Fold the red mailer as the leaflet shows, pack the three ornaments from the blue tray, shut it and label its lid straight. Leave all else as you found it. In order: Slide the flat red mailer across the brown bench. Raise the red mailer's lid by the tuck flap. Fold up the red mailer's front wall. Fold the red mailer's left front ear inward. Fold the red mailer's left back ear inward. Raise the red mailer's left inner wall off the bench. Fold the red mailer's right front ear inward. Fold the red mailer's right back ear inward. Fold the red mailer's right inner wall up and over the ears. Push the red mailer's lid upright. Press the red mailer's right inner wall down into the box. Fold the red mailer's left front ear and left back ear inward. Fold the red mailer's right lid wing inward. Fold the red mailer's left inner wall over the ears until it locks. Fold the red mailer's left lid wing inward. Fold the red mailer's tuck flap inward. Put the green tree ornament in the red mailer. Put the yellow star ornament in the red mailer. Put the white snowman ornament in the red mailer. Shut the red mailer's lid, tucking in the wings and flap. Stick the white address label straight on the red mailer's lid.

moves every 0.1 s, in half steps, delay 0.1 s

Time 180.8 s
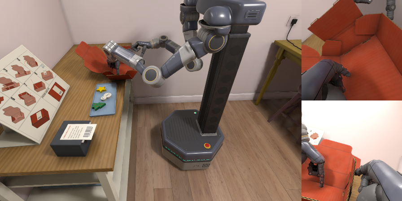C539 R468621529438566458425435510066t515494625i515604624m506544575r490541566l479540559e569626497 L442635492500600501524502403066t514510623i514402625m507456574r490460566l479461559e502602417

Ri501506497 Li500507501
Ri501506497
Ri501505497 Lt496497500
R496502498i501505497
Ri501505497 Li501507501
R497500500i501505497 Li501507502
Ri501505497
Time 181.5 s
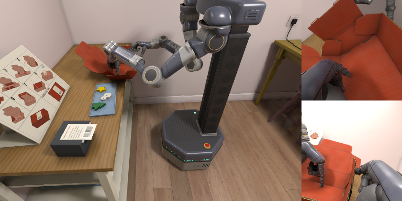C539 R468621529438566457424435510066t515494625i515606623m506544575r490541566l479540559e569626497 L442635492499600501525501403066t515510622i515402625m507456574r490460566l479461559e502602417

Ri501504497
Ri500504497 Lt496497500
Ri500504497 Li500506501
Ri500504497
Ri501504497 Li500505501
Ri501504497
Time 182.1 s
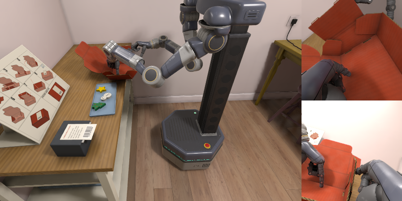C539 R468621529438566457424435510066t515494625i515606624m506544575r490541566l479540559e569626497 L442635492500600501525501403066t515510622i515402626m507456574r490460566l479461559e502602417

Ri501504498
Ri501504498 L499528496
Ri501503498 Li500505501
Ri501503498
Ri501504498 Li500504501
Ri501504497
Ri501504497
Ri501504497
Ri501504498 Li500503500
Ri501504498
Ri501504498 Li500502500
Ri501503498 Lt496498501
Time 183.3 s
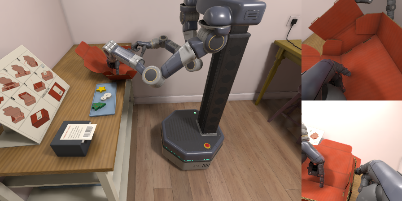C539 R468621529438566457424435510066t515494625i515606623m506544575r490541566l479540559e569626497 L442635492500600501525501403066t515510622i516401625m507456574r490460566l479461559e502602417

Ri501503498 Li499503501
Ri501504498 Li499504501
Ri501504497
Ri501504497
Ri500504497
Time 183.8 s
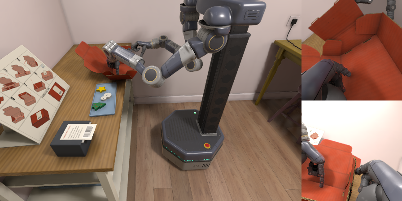C539 R468621529438566457424435510066t515494625i515606623m506544575r490541566l479540559e569626497 L442635492499600502525502403066t515510623i515402626m507456574r490460566l479461559e502602417

Ri500504497
Ri500504498
Ri501503498 L497526494496504504500i500504501
Ri501503498 L493520496494510514500
Ri501503498 L487516498492516521500
Ri501504498 L480512500491520525500
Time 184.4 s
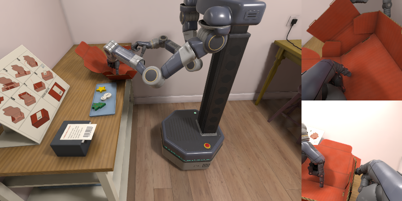C539 R468621529438566457424435510066t515494625i515606624m506544575r490541566l479540559e569626497 L440635492490600500518502402066t515510623i516403626m507456574r490460566l479461559e502602417

Ri501504497 L476510501492518527500t497497500i499503500e497494497
Ri501504497 L475512499494514523500
Ri500504497 L473510498495508515500t502503500i498502500
Ri500504497 L473510498494504508500t503504500
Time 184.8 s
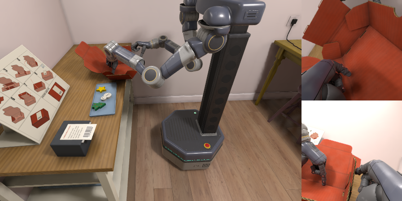C539 R468621529438566457424435510066t515494625i515606624m506544575r490541566l479540559e569626497 L434635493474597500506502400065t513509623i515402625m507456574r490460566l479461559e502601417

Ri500504497 L473510498t503503500i499503501
Ri500503498 L475510497t501502500i500503501
Ri501503498 L483512497
Ri501503498 L492514497
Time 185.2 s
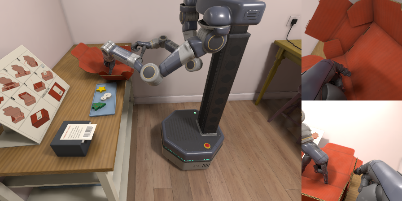C539 R468621529438566457424435510066t515494625i515606623m506544575r490541566l479540559e569626497 L430635493473596500504502400069t515512623i516402626m507456574r490460566l479461559e500599419

Ri501503498 L497518497
Ri501504498 L500520497i498504500
Ri501504498 L500522497i498503500
Ri501504497
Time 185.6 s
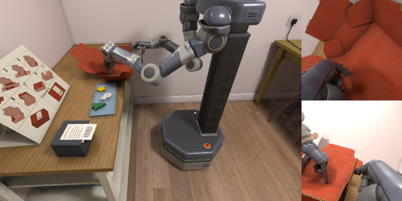C539 R468621529438566458424435510066t515494625i515606624m506544575r490541566l479540559e569626497 L431635493472596501504503400069t514513623i515402625m507456574r490460566l479461559e501600419

Ri501504498
Ri501504498 Lt502499501i500504501
Ri501503498
Ri501503498 Li500505501
Ri501503498
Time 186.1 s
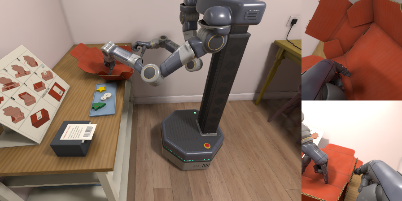C539 R468621529438566458424435510066t515494625i515606624m506544575r490541566l479540559e569626497 L431635493472596501504503400069t514513623i515402625m507456574r490460566l479461559e501600419

R501500501i501504497 Lt503499501
Ri500504497 Lt503498501i500505501
Ri500504497
Lt503498501i500506501
Ri501503498
Ri501503498
Ri501503498 Li500507502
Ri501504497 Lt504498501i501507502
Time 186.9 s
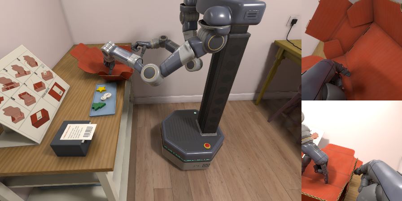C539 R468621529438566457424435510066t515494625i515606624m506544575r490541566l479540559e569626497 L431635493472596501504503400069t514513623i515402626m507456574r490460566l479461559e501600419

Ri501504497 Lt504497501
Ri501504497 Li501506501
Ri501504497
Ri501504498 Li500505501
Ri501504498 Li500505501
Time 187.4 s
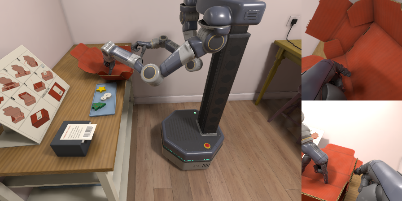C539 R468621529438566457424435510066t515494625i515606624m506544575r490541566l479540559e569626497 L430635493472596501504502400069t515513623i516402626m507456574r490460566l479461559e501600419

Ri501504498
Ri501504498 Li500505501
Ri501503498
Ri500503498 Lt503497501i500504501
Ri500504498
Ri500504497
Ri501504497
Ri501504497 Lt504497501i500503500
hold
Lt504496501
Ri501503498
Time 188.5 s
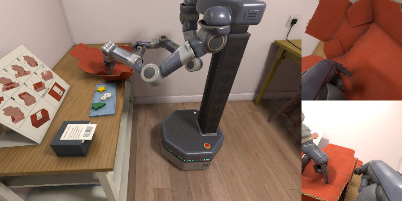C539 R468621529438566458424435510066t515494625i515606624m506544575r490541566l479540559e569626497 L430635493472596501504502400069t515512623i516401625m507456574r490460566l479461559e501600419

Ri501503498 Lt504495501
Ri501504498 Li500505501
Ri501504497
Ri501504497 Lt504496501i500506502
Ri501504497 L500518497i500507502
R499500499500502500500i501504498 L504510496
R500500497500504500500i501504498 L511502495496496496500i500508501
